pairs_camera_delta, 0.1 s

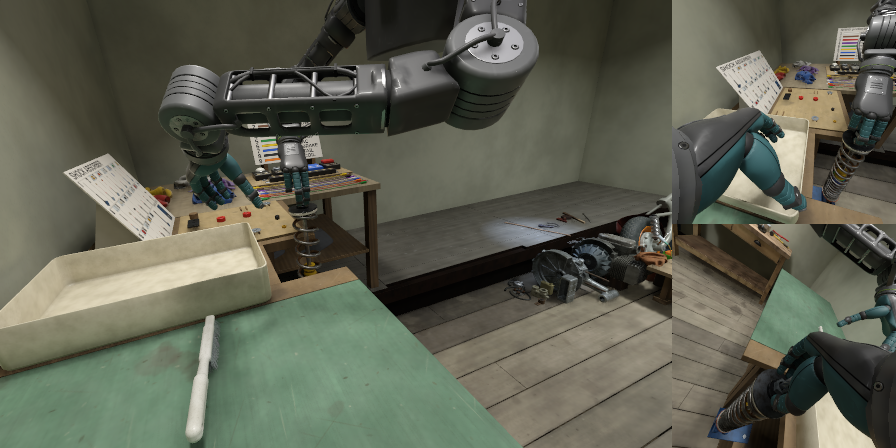R -85 -64 798, 6 93 35, 16 34 -93, 32, tips 15 23 124, 24 70 126, 6 70 125, -10 40 66. L -182 -47 599, 36 66 66, 79 16 -59, 91, tips 15 6 124, 21 -99 125, 4 -100 125, -13 -99 121. Base. Camera 1182, -7 -94 -35

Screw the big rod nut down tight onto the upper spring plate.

R: position x=+0 y=-1 z=-1 rotation rx=-1.9 ry=-20.4 rz=-7.9 grip=+1 thumb thumb_x=+0 thumb_y=+0 thumb_z=+0 index index_x=+0 index_y=+0 index_z=+0 middle middle_x=+0 middle_y=+1 middle_z=+0 ring ring_x=+0 ring_y=+0 ring_z=+0 | L: position x=+0 y=+0 z=+0 thumb thumb_x=+0 thumb_y=+0 thumb_z=+0 index index_x=+0 index_y=+0 index_z=+0 middle middle_x=+0 middle_y=+0 middle_z=+0 ring ring_x=+0 ring_y=+0 ring_z=+0
